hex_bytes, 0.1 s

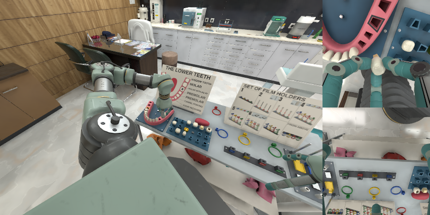R 405 392 59, 0 100 0, -58 0 82, 142, tips 0 -82 147, 71 41 147, -71 41 147. L 16 538 456, 0 100 0, 95 0 30, 16, tips 0 18 146, 14 -8 145, -12 -7 145. Base. Head 54 46. Camera 647, 0 72 69, 100 0 0

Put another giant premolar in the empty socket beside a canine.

8008008008008008000008008008008008008008008008008487DB86B7FA808760FD1800800800800800800800800800800800800800800
